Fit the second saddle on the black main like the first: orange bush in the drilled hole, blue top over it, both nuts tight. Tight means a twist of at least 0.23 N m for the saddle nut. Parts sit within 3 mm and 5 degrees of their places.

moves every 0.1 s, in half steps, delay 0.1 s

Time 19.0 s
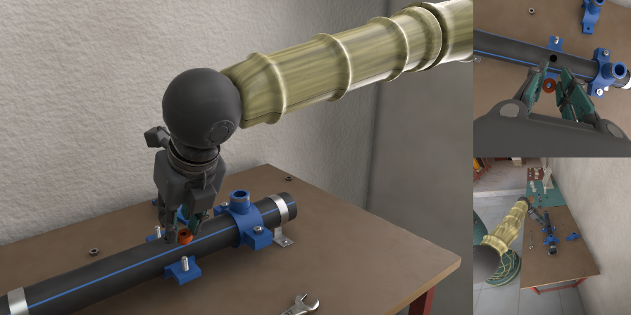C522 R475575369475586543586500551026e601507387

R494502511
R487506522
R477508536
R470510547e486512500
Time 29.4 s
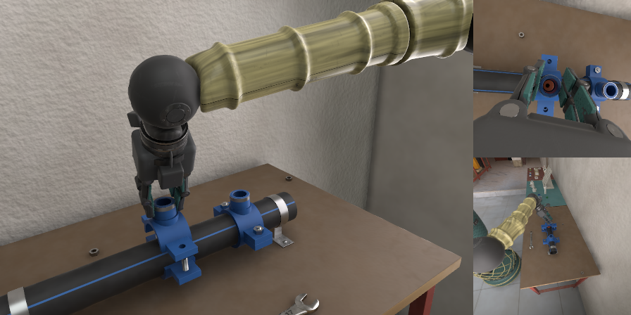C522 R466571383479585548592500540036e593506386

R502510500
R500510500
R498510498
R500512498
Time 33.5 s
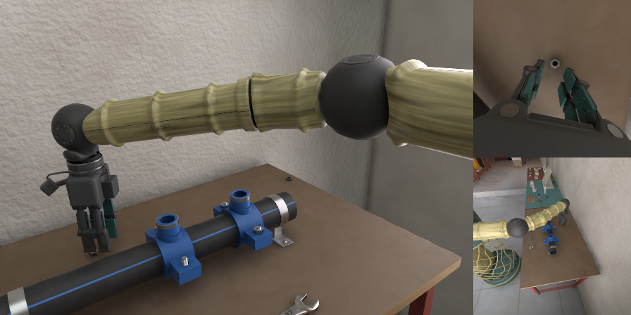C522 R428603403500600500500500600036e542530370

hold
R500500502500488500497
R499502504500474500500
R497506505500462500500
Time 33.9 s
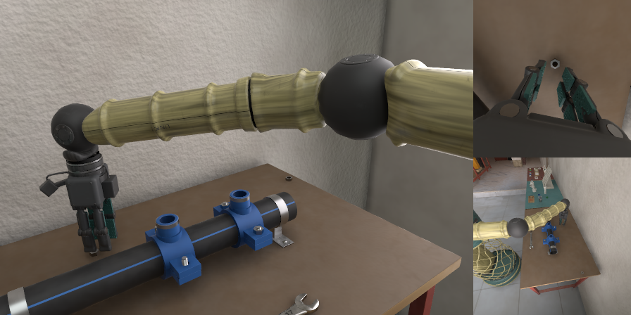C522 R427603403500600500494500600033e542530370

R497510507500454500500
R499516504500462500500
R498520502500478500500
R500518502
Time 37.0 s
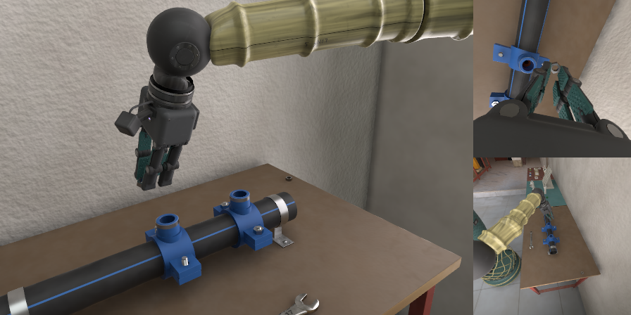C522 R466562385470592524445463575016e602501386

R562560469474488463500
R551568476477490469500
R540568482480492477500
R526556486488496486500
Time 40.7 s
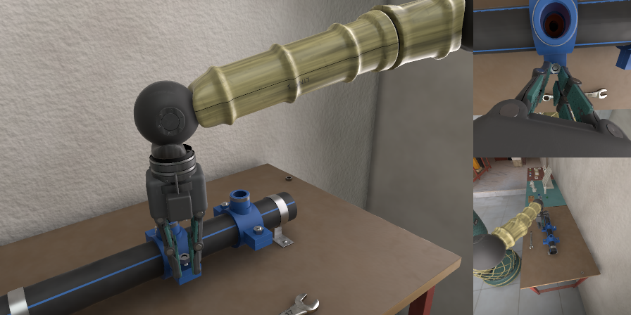C522 R476589364501600500599499514016e591504386

R484500504500604500500
R487500506500604500500
R489500510500602500500
R493500507500572500500e492494497
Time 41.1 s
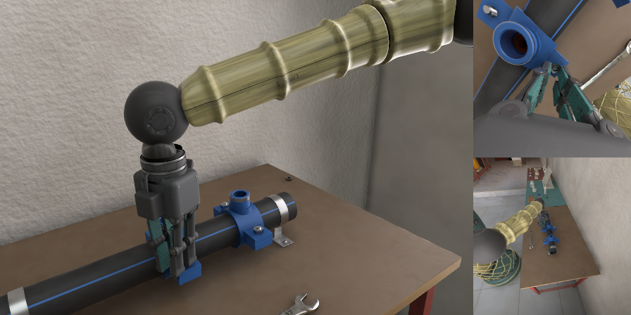C522 R473589365500600500579499439016e587501385

R498500502500532500500
hold
hold
R502500498500498500510
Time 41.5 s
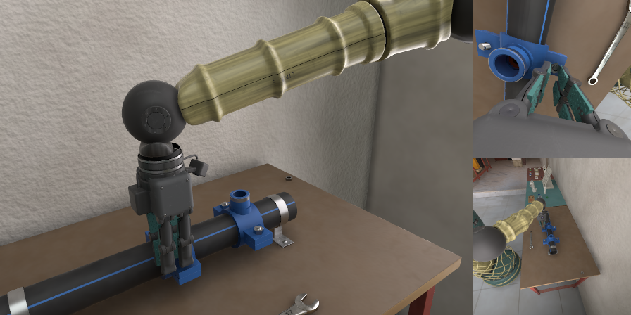C522 R472589366500600500555500417016e586501384

R502500498500498500508
hold
hold
hold
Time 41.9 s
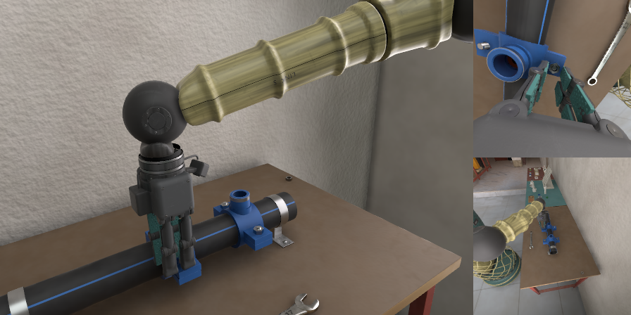C522 R472589366500600500556500417024e587501384

R501498496500468500500
R507498491500424500500
R511498490500400500500
R513498492500396500500e515516506
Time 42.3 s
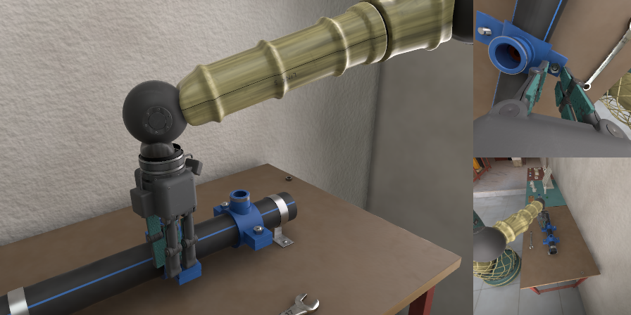C522 R473589365500600500576500435024e587501385

R515498494500398500500e515518506
R516500498500398500500e517516506
R516500500500398500500e519514505
R515500504500400500500e519514505
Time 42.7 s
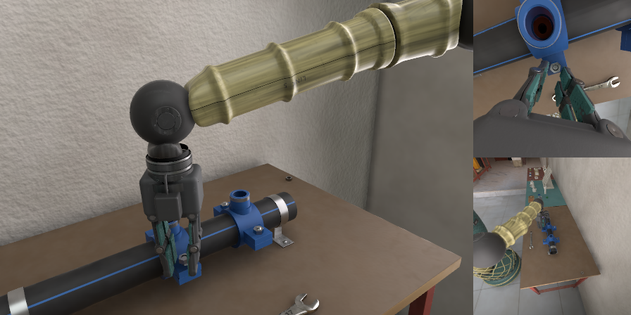C522 R476588364501600500600499509024e591505386

R515500508500400500500e521512505
R512500510500402500500e517510504
R510500511500402500500e515514504
R508500513500402500500
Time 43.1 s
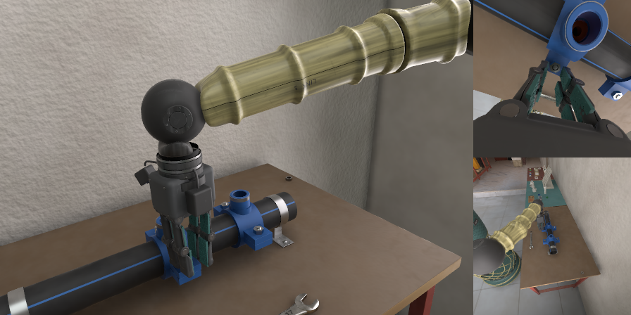C522 R479588366500600500567499574024e594507387

R504500514500402500500
R502498516500402500500
R498500514500402500500
R496502515500402500500e505520503
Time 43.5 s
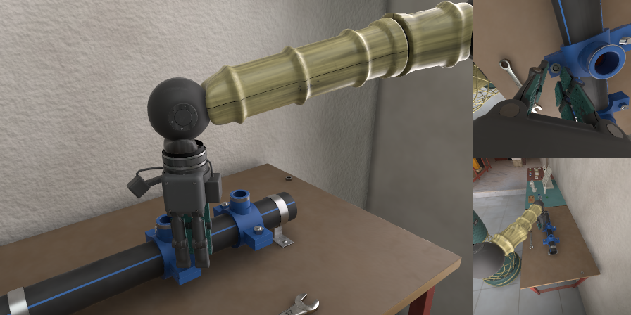C522 R480588369500600500498500600024e597509387

R496504511500418500485e500516502
R497502507500456500500e498506500
R498500500500486500500
R500498498
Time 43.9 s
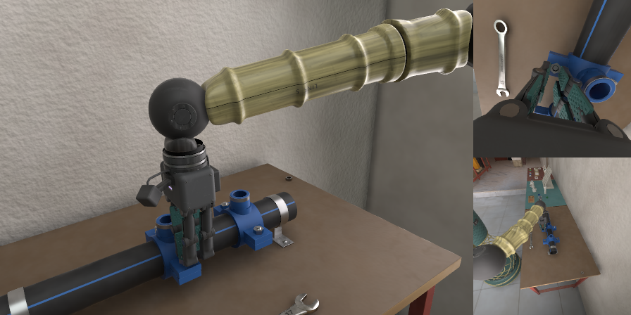C522 R480589371500600500445500583016e597512388

hold
hold
R501498496500516500500
R503498490500554500500
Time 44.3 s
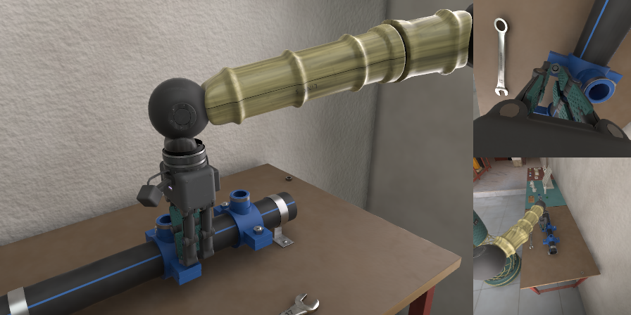C522 R480589371500600500446500584016e597512388

R504498485500586500500
R501498482500596500500e498490498
R499498482500596500500e496492499
R495498482500598500500e496490499
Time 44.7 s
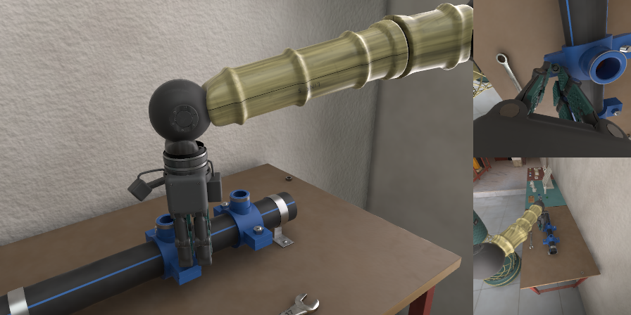C522 R480589369500600501506499600016e597510387

R493498483500598500500e490492497
R490498485500598500500e490490497
R488498488500598500500e483488496
R486498490500598500500e483488496
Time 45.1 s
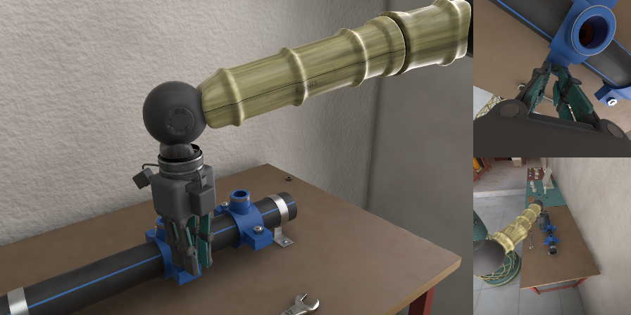C522 R479589365500600500572499569016e595508387

R485498492500598500500e485488496
R483498494500600500500e481488495
R482498499500602500500e481488495
R482498501500604500500e481486495
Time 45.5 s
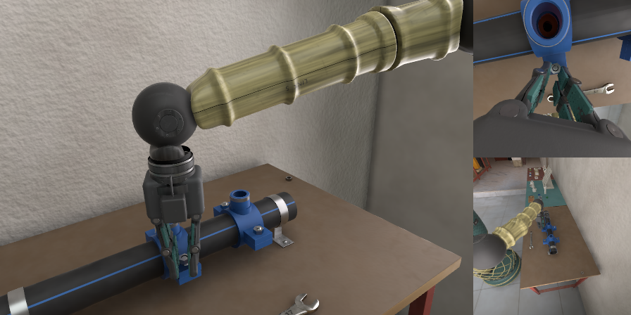C522 R476589364501600500600499501016e591505386

R484498504500604500500e483484494
R485498508500604500500e483486494
R487498510500600500500e487490496
R493498507500566500500
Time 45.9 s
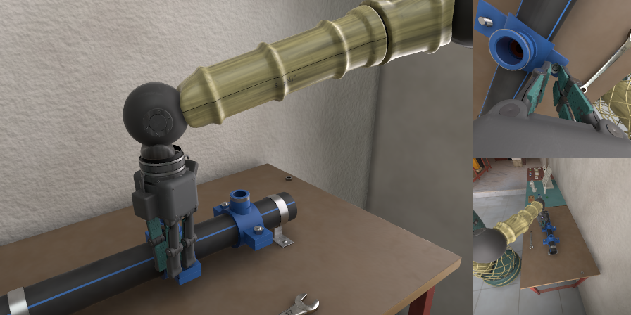C522 R472589365500600499571499430016e587502385

hold
R500498498500504500500
R500498498
hold
R500498498500500500510
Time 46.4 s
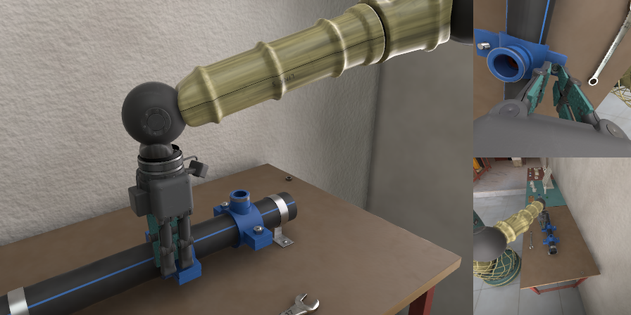C522 R472589366500600500556500417016e586501384

R500498498500500500508
hold
hold
R500500500500494500500
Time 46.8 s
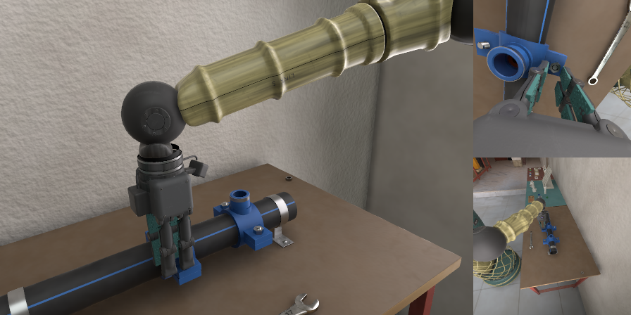C522 R472589366500600500556500417024e586501384

R503498495500458500500
R509496491500418500500
R515496490500400500500e511514504
R515498492500396500500e517514506
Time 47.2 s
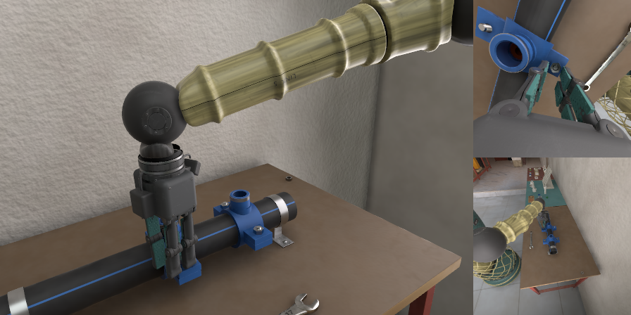C522 R472589365500600500579500438024e587502385

R516502496500396500500e517516506
R516500498500398500500e517516506
R516500502500398500500e519514505
R515500506500400500500e521512505
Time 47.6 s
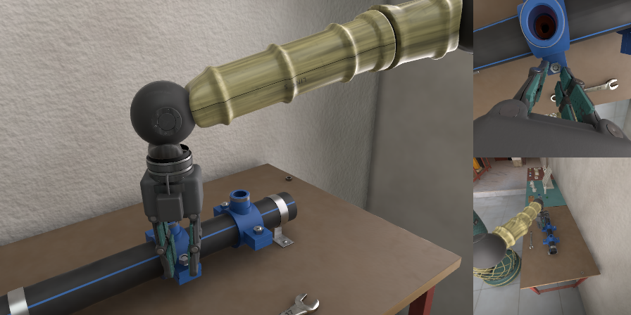C522 R476588364501600500599500512024e591505386

R513500508500402500500
R511500508500402500500
R510500511500402500500
R508500513500402500500e515516504
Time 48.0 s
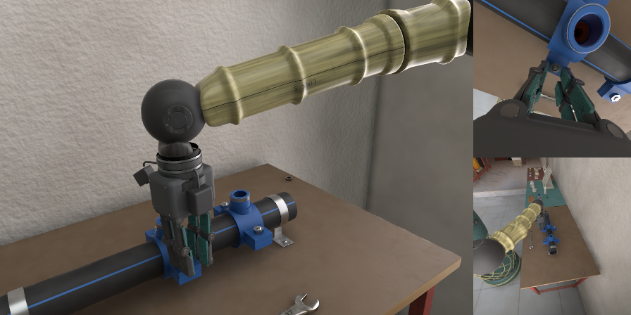C522 R479589366500600500564499577024e595507387

R504500516500402500500
R502500516500402500500
R498500514500402500500
R496502513500402500500e500514502
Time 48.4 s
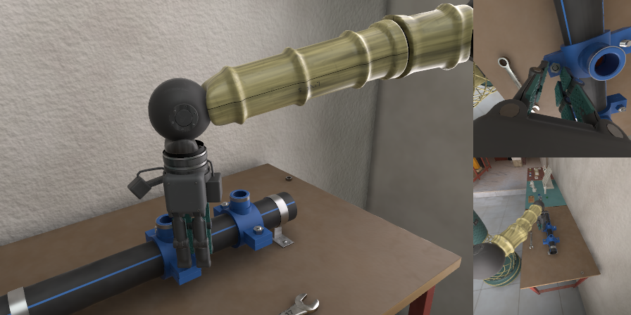C522 R480589369500600500494500600024e597510387

R496502511500424500485e498518502
R497502505500464500500e502508502
hold
R500500498
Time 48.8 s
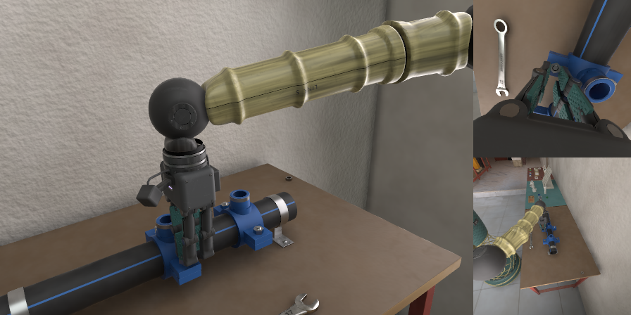C522 R480589371500600500445500583016e597512388

hold
hold
R501500494500522500500
R502500488500562500500
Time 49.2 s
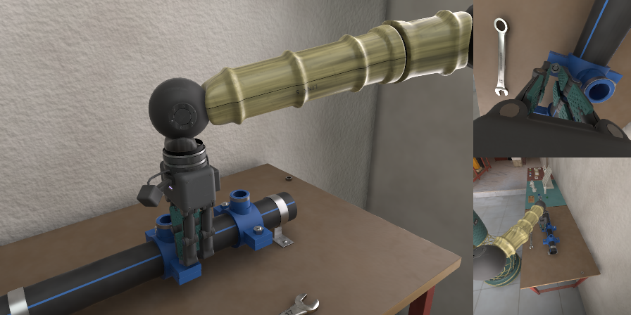C522 R480589371500600500446500584016e597512388

R504500483500590500500
R501500482500598500500e498492498
R497500482500598500500e496494499
R495500482500598500500e490490497
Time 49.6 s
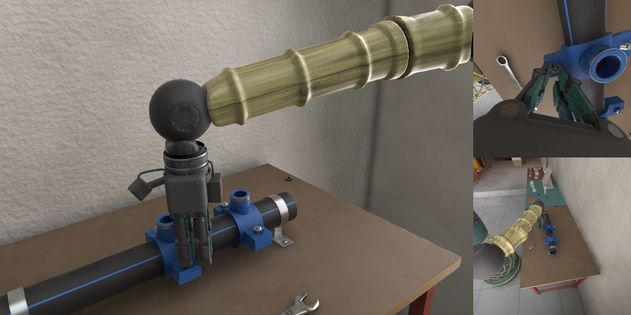C522 R480589368500600501509499600016e597510387

R491500483500598500500e488490498
R490500485500600500500e483490496
R486500488500598500500e483490496
R484500490500600500500
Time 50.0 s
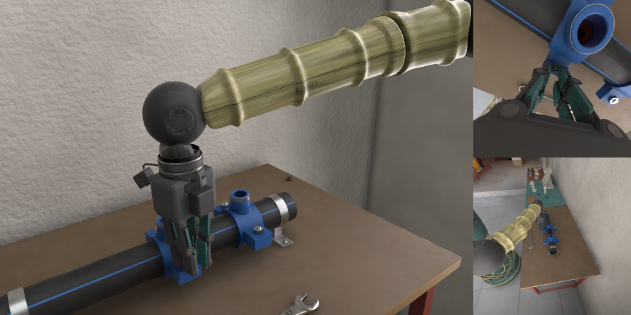C522 R479589365500600501574499567016e594508387

R483500492500600500500
R483500494500602500500
R484500498500602500500e483492496
R482500503500602500500e483494496
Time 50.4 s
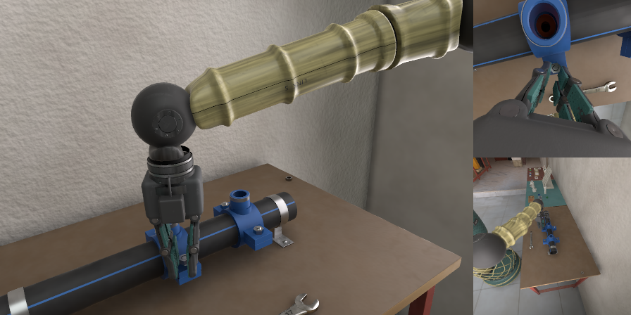C522 R475589364501600500600499497016e590505386

R485500506500604500500e485492496
R485500508500606500500
R487500510500596500500
R493500505500556500500
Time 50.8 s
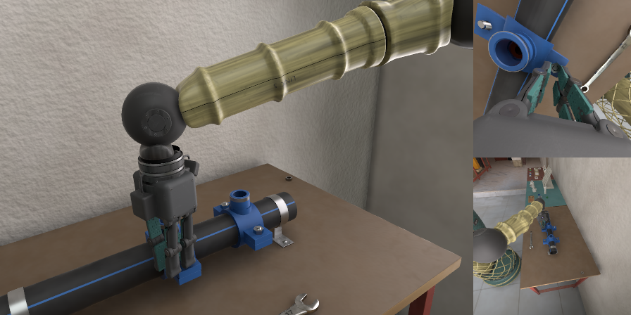C522 R472589366501600500568499427016e587503385

R498500500500518500500
hold
hold
R500500498500500500510
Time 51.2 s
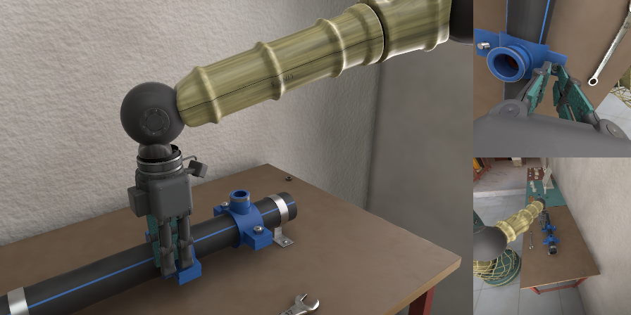C522 R472589366501600500556500417016e586501384

R500500498500500500508
hold
hold
R500498500500490500500
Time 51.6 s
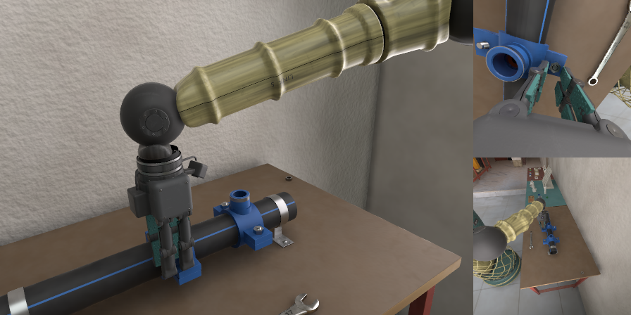C522 R472589366501600500556500417024e586501384

R505496495500450500500
R511496490500412500500e515516506
R515498490500398500500
R515500494500398500500
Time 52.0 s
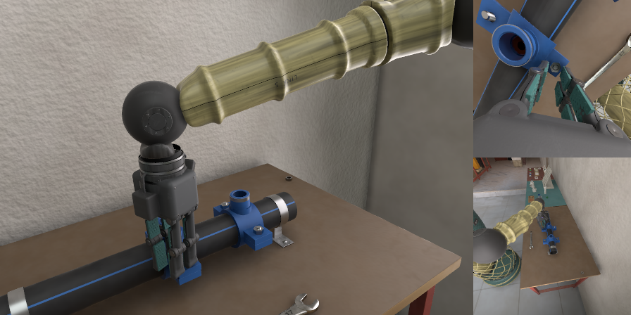C522 R473589365501600500586500450024e587503385

R516500496498396500500
R516500498498396500500e519514505
R516500502500398500500e519516505
R515500506500402500500e519516505
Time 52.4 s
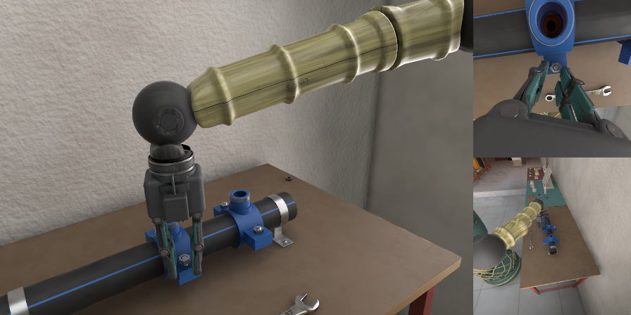C522 R477589364501600500597500526024e591505386

R513500508500402500500e521512505
R509500509500402502500e517510504
R508500511500402500500e515514504
R506500515500402500500
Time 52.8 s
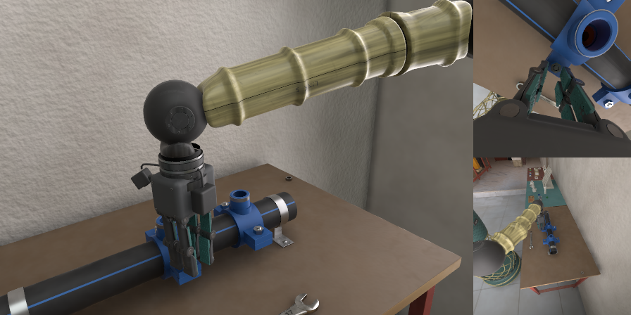C522 R479589366500600500553500585024e595508387

R504500516500402500500
R502500516500402500500
R498500514500402500500
R494502513500404500485e500516502
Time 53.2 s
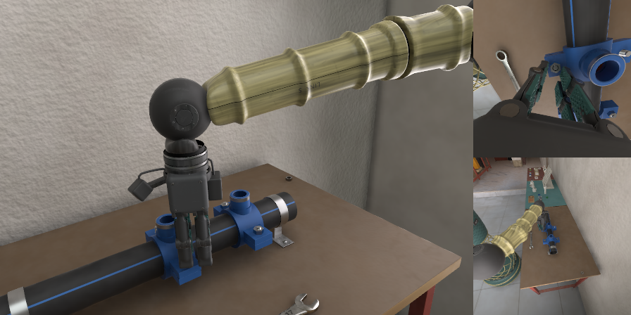C522 R480589370500600500482500598024e597510387

R495502509500432500500
R499502504500470500500
hold
R500500498500502500500
